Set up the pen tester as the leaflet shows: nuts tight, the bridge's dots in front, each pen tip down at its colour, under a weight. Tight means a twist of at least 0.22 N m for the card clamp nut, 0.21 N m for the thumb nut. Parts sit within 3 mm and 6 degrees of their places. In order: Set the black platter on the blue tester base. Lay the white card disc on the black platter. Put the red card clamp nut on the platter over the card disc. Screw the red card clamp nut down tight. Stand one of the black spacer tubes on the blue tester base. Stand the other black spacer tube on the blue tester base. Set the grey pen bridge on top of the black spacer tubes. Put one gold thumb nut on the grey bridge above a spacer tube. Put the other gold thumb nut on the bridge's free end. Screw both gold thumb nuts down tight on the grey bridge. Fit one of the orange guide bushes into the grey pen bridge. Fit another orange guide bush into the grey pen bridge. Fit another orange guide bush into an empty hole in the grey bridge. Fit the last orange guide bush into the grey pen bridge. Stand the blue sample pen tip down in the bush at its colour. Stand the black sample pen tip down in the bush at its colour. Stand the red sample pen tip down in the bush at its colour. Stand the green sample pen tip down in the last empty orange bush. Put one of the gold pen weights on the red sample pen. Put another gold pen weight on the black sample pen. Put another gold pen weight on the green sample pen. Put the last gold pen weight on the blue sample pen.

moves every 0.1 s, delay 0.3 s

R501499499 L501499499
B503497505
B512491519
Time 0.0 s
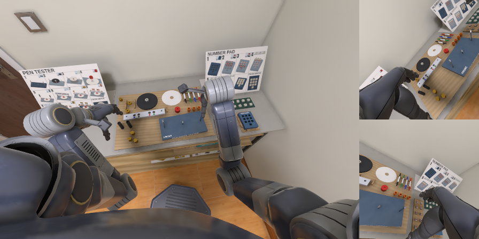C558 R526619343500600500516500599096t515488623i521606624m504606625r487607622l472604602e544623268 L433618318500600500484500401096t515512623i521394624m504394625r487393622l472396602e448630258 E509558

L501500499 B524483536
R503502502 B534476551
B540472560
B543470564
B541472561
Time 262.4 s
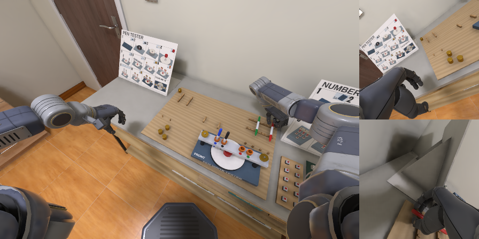C552 R620641354514599492585484450019t515530624i524564625m506564626r490540566l478539559e599569299 L434616331500600500462500407038t515480625i524426625m506427625r490460566l479461559e373546250 E500552

Rt500504500i500494500m500494500
Rt500504500i500494500m500494500
Rt499500500i500498499m500498499
Rt500505498i499497498m499497497
Rt501510497i498496498m499495497r500500497l501501498
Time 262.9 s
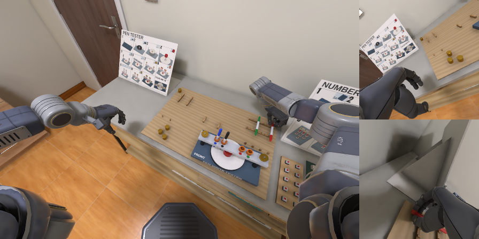C552 R620640354514599492585484450008t515535624i524557626m507557626r490540566l478539559e599569298 L434616331500600500462500407038t515480625i524426625m506427625r490460566l479461559e373546250 E500552

Rt502513496i498494498m499493497
R500497499r500500497l501501497
R500494499i499493498r500500497
R500491499l500500498
R500487499t501512496r500500497l500500498
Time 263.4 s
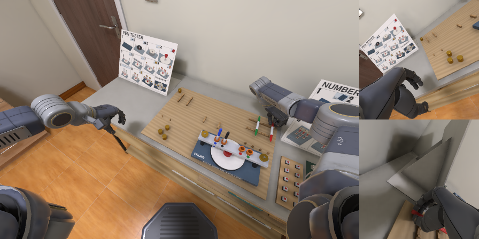C552 R620640354514599492585484450006t515536624i523556625m506557626r490541563l479540557e599569298 L434616331500600500462500407038t515480625i524426625m506427625r490460566l479461559e372546250 E500552

R500480499l500500498
R500471499501498501500r500501497l500501498e507480496
R501460498505492506500e522470483
R503452497510486512500r500501498l500501498e533466465
R504449496513481516500e536470454
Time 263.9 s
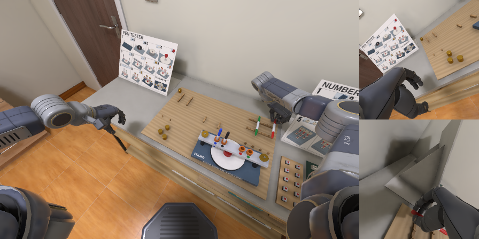C552 R620634354514599492585484450005t515536624i524556626m506556625r490540560l479540554e600565298 L434616331500600500462500407038t515480625i524426625m506427625r490460566l479461559e373546250 E500552

R503450496515478518500e533476448
R503455497515477518500r500501499l500500499e527484448
R503458498515476518500e521493452
R502461498516476518500e517503455
R501463496516477519500e513511461
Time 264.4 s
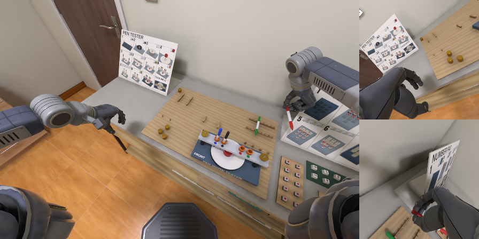C552 R620607354487598514597515480005t515536624i524556626m506556625r490542557l478541552e616549278 L434615331500600500462500407038t515480625i524426625m506427625r490460566l479461559e372545250 E500552

R495469492516477519500e510518466
R488476487516477518500
R481486482516477518500
R477495480516476518500
R475499479516476518500
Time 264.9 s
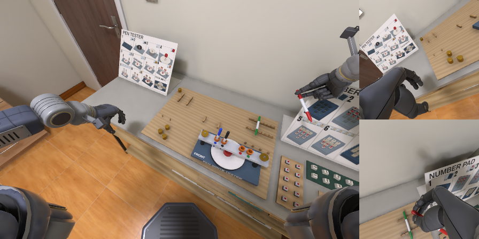C552 R618587352447581526584545531005t515536624i524556626m506556625r490542556l478541551e625551255 L434615331500600500462500407038t515480625i524426625m506427625r490460566l479461559e372545250 E500552

R474501479515477519500
R473502479515477519500e491541492
R473502479515476518500e489538497
R472502479515476518500e487537502
R470502479516476518500e485536506
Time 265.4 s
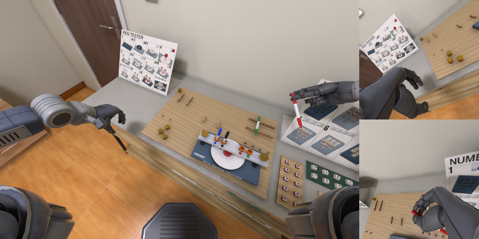C552 R603584341414550514543552574005t515536624i524556626m506556625r490542556l478541551e625574242 L434615332500600500462500407038t515480625i524426625m506427625r490460566l479461559e372545250 E500552

R468501478516476518500t500512496r499501499e484534508
R466501477515477518500e483531509
R463501475515477518500e481530509
R460500473515477517500
R460500472513480515500
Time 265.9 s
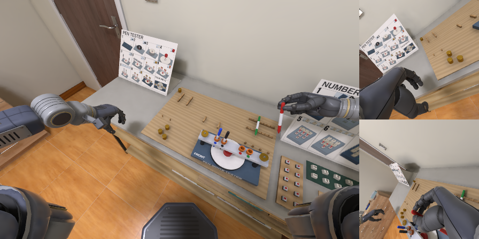C552 R587584328403518483489531595005t515536624i524556626m506556625r490543556l478541551e617593243 L434615332500600500462500407038t515480625i524426625m506427625r490460566l479461559e372545250 E500552

R462500473510484512500
R468500476505491506500
R475501481e488513487
R484503486500500500500e491508488
R490504491e493506492
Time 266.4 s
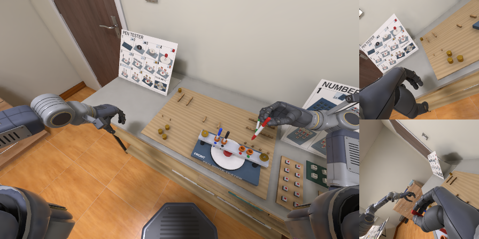C552 R566583313413500451451501587005t515536624i524556626m506556625r490543556l478541551e605610245 L434615331500600500462500407038t515480625i524426625m506427625r490460566l479461559e373545250 E500552

R495504496
hold
Rm500495498
hold
hold
